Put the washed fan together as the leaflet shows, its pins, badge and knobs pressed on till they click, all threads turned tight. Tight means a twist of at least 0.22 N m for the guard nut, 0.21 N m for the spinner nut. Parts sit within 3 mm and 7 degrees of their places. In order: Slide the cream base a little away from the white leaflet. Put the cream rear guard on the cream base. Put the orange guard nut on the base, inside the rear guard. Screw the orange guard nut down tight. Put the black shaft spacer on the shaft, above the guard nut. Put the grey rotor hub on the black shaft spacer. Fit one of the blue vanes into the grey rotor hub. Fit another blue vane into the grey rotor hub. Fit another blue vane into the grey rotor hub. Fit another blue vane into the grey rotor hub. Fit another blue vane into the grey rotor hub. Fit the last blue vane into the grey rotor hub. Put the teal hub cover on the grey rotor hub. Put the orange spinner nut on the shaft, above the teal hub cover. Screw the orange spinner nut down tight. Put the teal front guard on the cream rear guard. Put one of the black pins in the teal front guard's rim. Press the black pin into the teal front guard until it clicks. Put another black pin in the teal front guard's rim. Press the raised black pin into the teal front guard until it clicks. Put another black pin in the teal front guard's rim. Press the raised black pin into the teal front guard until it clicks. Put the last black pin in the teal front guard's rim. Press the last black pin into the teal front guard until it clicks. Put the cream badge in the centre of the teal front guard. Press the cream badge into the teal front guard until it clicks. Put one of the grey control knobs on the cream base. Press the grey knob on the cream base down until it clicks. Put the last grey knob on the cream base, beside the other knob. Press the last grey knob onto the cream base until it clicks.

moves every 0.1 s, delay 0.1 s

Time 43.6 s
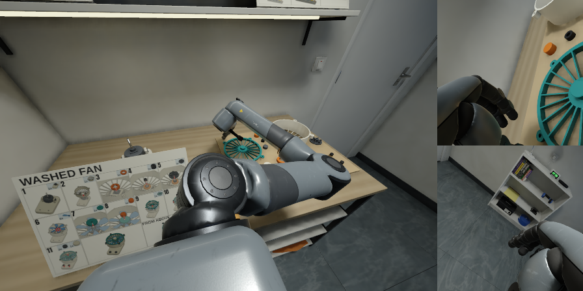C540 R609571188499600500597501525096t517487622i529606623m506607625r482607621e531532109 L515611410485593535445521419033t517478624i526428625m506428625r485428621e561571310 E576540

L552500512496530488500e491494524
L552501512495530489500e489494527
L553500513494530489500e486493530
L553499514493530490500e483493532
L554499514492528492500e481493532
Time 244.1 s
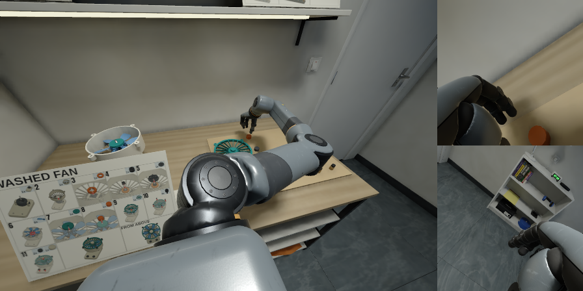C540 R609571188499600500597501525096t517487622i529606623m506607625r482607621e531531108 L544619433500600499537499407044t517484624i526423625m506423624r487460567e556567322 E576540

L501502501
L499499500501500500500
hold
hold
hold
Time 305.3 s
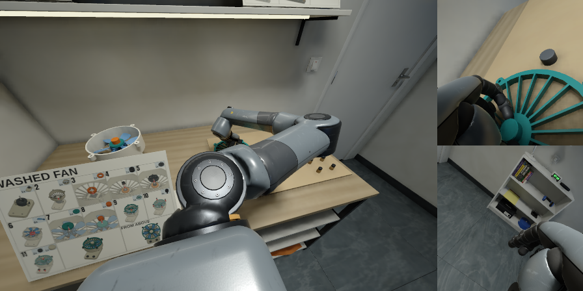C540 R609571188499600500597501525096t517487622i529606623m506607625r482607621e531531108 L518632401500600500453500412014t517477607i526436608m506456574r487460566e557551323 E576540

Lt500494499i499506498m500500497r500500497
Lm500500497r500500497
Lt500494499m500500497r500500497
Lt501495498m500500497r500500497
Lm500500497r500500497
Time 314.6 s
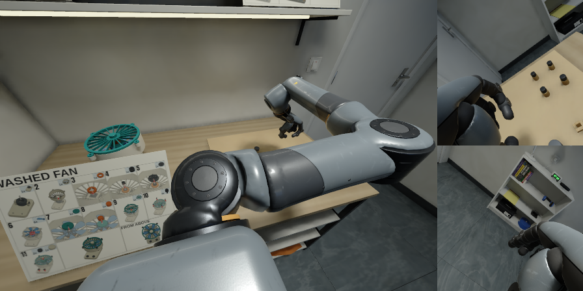C540 R609571188499600500597501525096t517487622i529606623m506607625r482607621e531531109 L586600387502600501404503471011t518473607i526434609m506456575r487460567e567542298 E576540

L564516502501504499500
L564519501501501500500
L564520501e498516511
L560523501e496515516
L555527500
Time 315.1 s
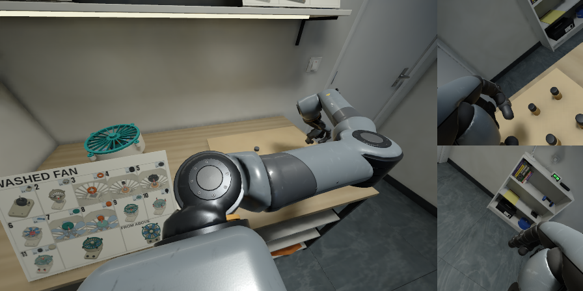C540 R609571188499600500597501525096t517487622i529606623m506607625r482607621e531531109 L620611387502600500403502475011t518473607i526434609m506456575r487460567e566551304 E576540

L542528499
L525524499
L512517498
L503507500
hold
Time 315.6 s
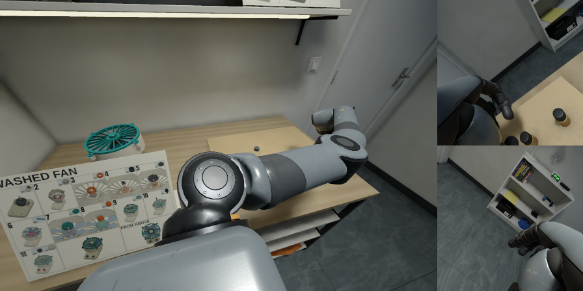C540 R609571188499600500597501525096t517487622i529606623m506607625r482607621e531531108 L633621385502600501403502475011t518473607i526434609m506456575r487460567e564558309 E576540

hold
hold
L501506500500500499500
L501513499
L500518499
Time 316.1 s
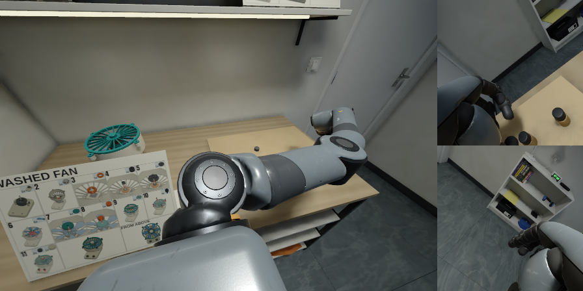C540 R609571188499600500597501525096t517487622i529606623m506607625r482607621e531531109 L633624386504600501403504475011t518473607i526434609m506456575r487460567e563559310 E576540

L500520500
L500517500
L500512500
L500506500
hold
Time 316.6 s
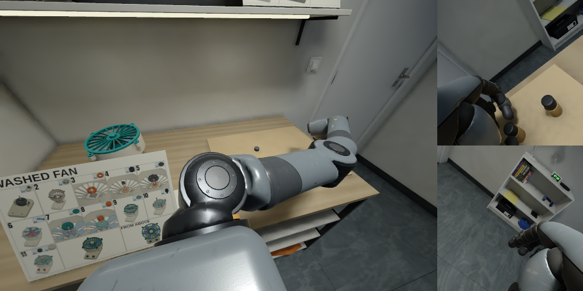C540 R609571188499600500597501525096t517487622i529606623m506607625r482607621e531531108 L633632385503600501403504475011t518473607i526434609m506456575r487460567e562563311 E576540

hold
Lt500497500i500503500
Lt500495500i500505500
Li500505500
Li500505500
Lt500503500i500505500
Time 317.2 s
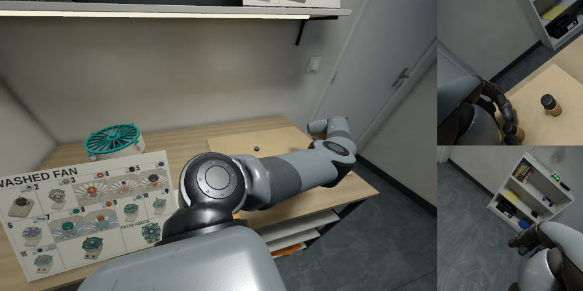C540 R609571188499600500597501525096t517487622i529606623m506607625r482607621e531531109 L633632385504600501403504475005t517470608i525439609m506456575r487460567e562563311 E576540

Li500505500
Lt500500499i500501499
L499500500t500496498i500502497m500500498r500500498
Lt501494498i500504496m500500497r500500497
Lm500500497r500500497
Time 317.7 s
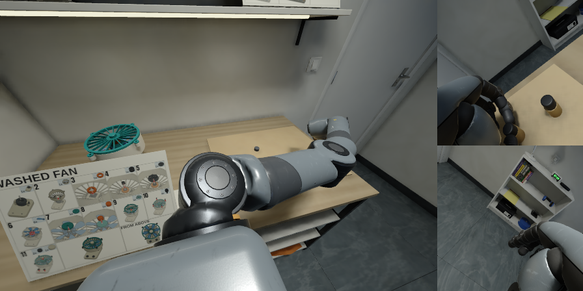C540 R609571188499600500597501525096t517487622i529606623m506607625r482607621e531531108 L633632385504600501403504475005t517470607i525441609m506456574r487460566e562563311 E576540

Lt501495499i500507497m500500497r500500497
Lm500500497r500500497
Lt501496499i500506497m500500497r500500497
L500499500t501499500i500503499m500500497r500500497
L500493500m500500497r500499498
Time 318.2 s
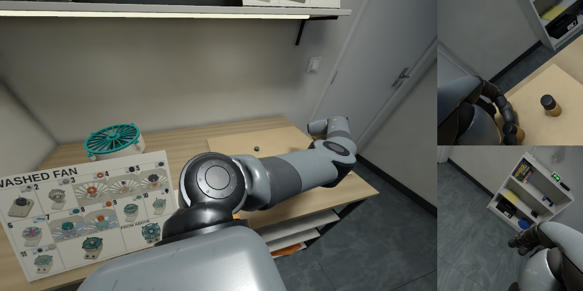C540 R609571188499600500597501525096t517487622i529606623m506607625r482607621e531531109 L633632385504600501403504475004t517470607i525442609m506456569r487460561e562563311 E576540

L498485500t500498500
L491478502t500497499i500504498
L481476505e505483490
L466476508e506482491
L451479510t501496499m500500501e505481489
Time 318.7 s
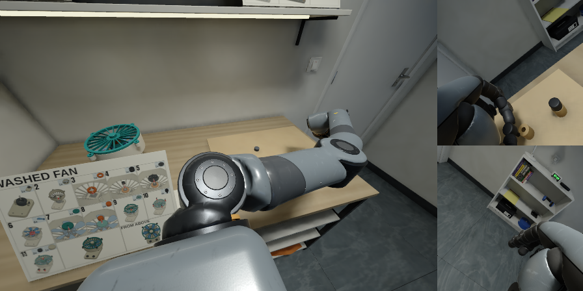C540 R609571188499600500597501525096t517487622i529606623m506607625r482607621e531532109 L627622387504600501403504475004t517470607i525443609m506456566r487459559e565557307 E576540

L441482511i500504499m500499500
L438484510499498500500t501495498i500505498m500499499r500499499
L436487509499495500500t501494498m500499498r500499498
L435487508499492501500i499506497m500500498e500487497
L436488507499488501500t502493498m500500498e500487499
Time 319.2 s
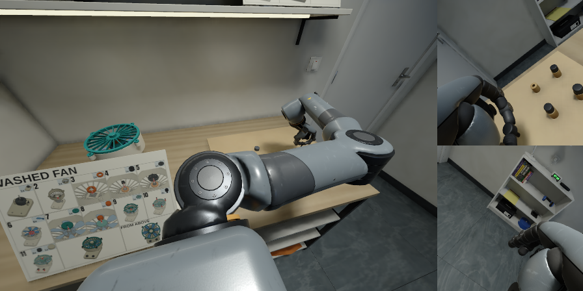C540 R609570188499600500597501525096t517487622i529606623m506607625r482607621e531531109 L595613392505600502405505470004t517469607i525443609m506455565r487458558e566548303 E576540

L436489506499485500500r500499499e500490500
Re500502500 L435490504499482500500e500492499
L436490504500480501500e499491501
L437491502499479501500e498492504
L436489502499479500500
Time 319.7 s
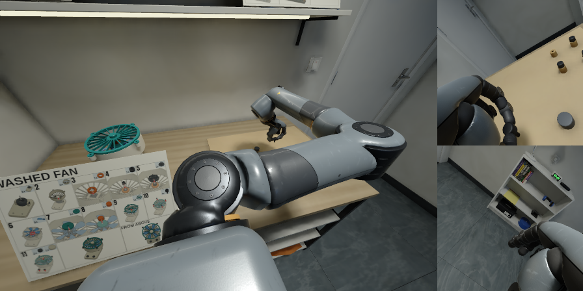C540 R609571188499600500597501525096t517487622i529606623m506607625r482607621e531531108 L561607394504600502419505442003t517469608i525443609m506455564r486457557e566543303 E576540

L436490500500480500500
L437491499500480501500e496495511
L437491499499479501500e494492515
L437491498499479500500
L437491496500479500500
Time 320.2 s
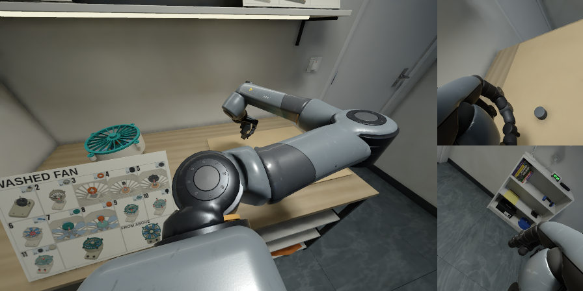C540 R609571188499600500597501525096t517487622i529606623m506607625r482607621e531531109 L527602394504600503447505415003t517469608i525443609m506455564r486457557e563540311 E576540

L437491495500479500500
L438491495500480500500e488496524
L438491494500480500500e484496527
L438491493500479500500e483497527
L437491491499479501500e481500528
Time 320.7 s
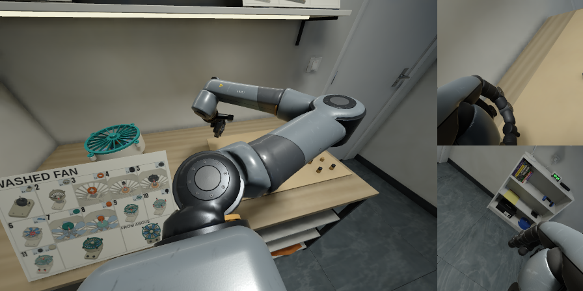C540 R609571188499600500597501525096t517487622i529606623m506607625r482607621e531531108 L493597391503600505483505402003t517469608i525443609m506455564r486457557e556539324 E576540

L437491491500479501500e477499529
L437492490500479500500
L439491489500480500500
L438491488500480500500
L438491486500480500500
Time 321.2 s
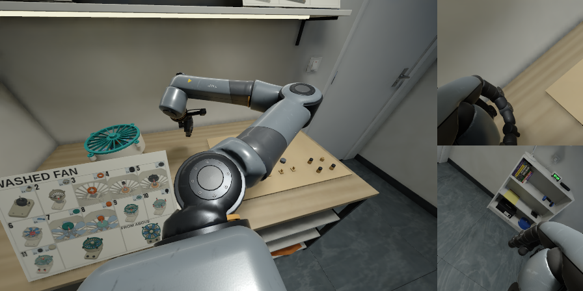C540 R609571188499600500597501525096t517487622i529606623m506607625r482607621e531531108 L459592385502600505522505402003t517469608i525443609m506455564r486457557e541538340 E576540

L438491485500482501500
L438492484500485501500
L438492483500487501500
L442493483501491500500
L448494484501495500500
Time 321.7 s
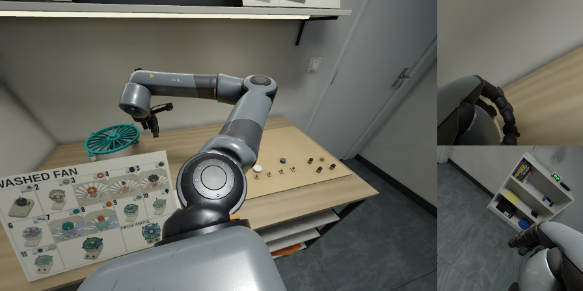C540 R609571188499600500597501525096t517487622i529606623m506607625r482607621e531531108 L425587377500600506549505413003t517469608i525443609m506455564r486457557e517536352 E576540

L460497487
L474500490500499501500
L487501495
hold
hold
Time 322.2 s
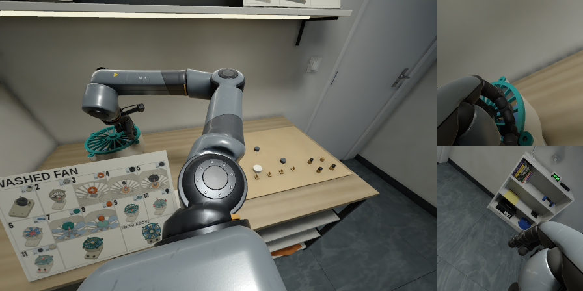C540 R609571188499600500597501525096t517487622i529606623m506607625r482607621e531531108 L410587371500600506552505414003t517469608i525443609m506455564r486457557e504534354 E576540

hold
L502503501499500501500
L503506501497500502500
L503508501
L501509500
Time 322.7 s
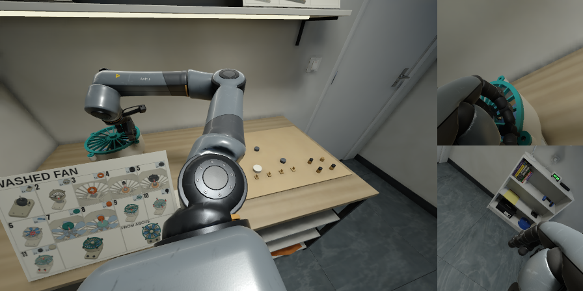C540 R609571188499600500597501525096t517487622i529606623m506607625r482607621e531531109 L411588372498600504551504414003t517469608i525443609m506455564r486457557e506535354 E576540

L500507500
L499504500
L499503500
L500503500
hold
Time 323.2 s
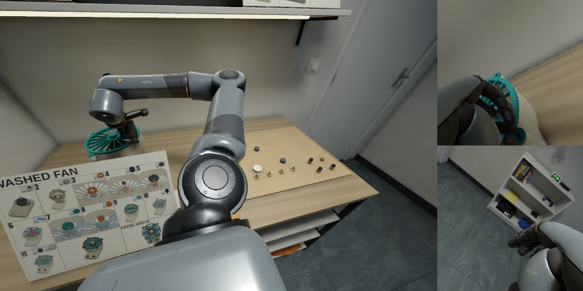C540 R609571188499600500597501525096t517487622i529606623m506607625r482607621e531531109 L410591372498600503551504414003t517469608i525443609m506455564r486457557e506535354 E576540

hold
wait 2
L501501499
L501502499
L501504500
L500506500t502493497i499505498
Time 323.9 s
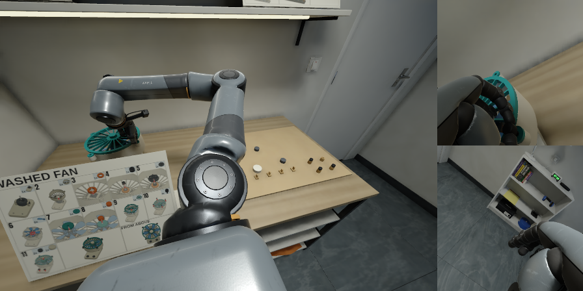C540 R609571188499600500597501525096t517487622i529606623m506607625r482607621e531531109 L411592372498600503551504414003t517469607i525443609m506455564r486457557e506535354 E576540

L500506500
hold
hold
hold
L500501500t501497499i500503499
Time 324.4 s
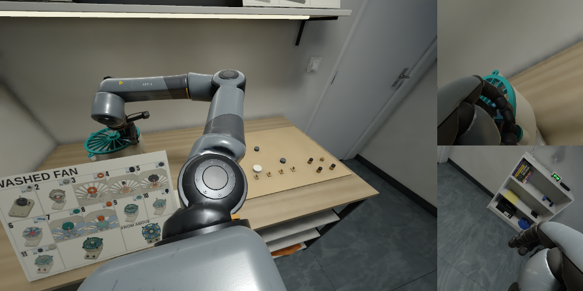C540 R609571188499600500597501525096t517487622i529606623m506607625r482607621e531531109 L411593372498600503551504414003t517468607i525443609m506455564r486457557e506535354 E576540

L500500500t500501500i500501500
Li500499500
L500499500t500501500i500498500
L500492500t500502500i500498500
L500485501t500503500i500497500
L498486506
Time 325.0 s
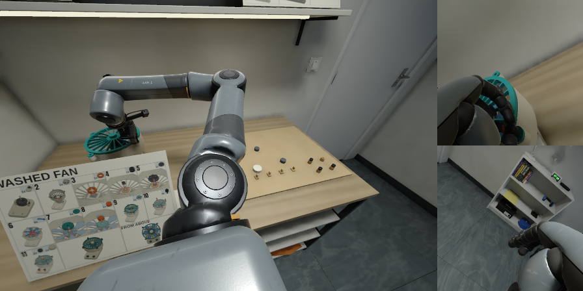C540 R609571188499600500597501525096t517487622i529606623m506607625r482607621e531531108 L411590372498600503551504414007t517472607i525440610m506455564r486457557e506535354 E576540

L497493511t501500500i500497499m500501504r500502504
L497502510t500498500m500502507r500501505
L498508505m500502508r500501505
L499511502m500500506r500501505
L500512500t500500501m500499504r500501504
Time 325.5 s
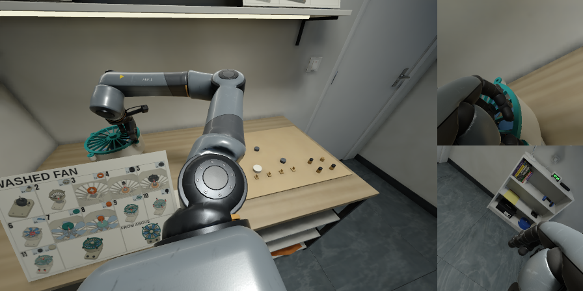C540 R609571188499600500597501525096t517487622i529606623m506607625r482607621e531531109 L409590375498600503551504414006t517470606i525437609m506457572r487459563e505535355 E576540

L500516500r500501503
L499519501
hold
L500513503
Lt498504505
Lt498505506
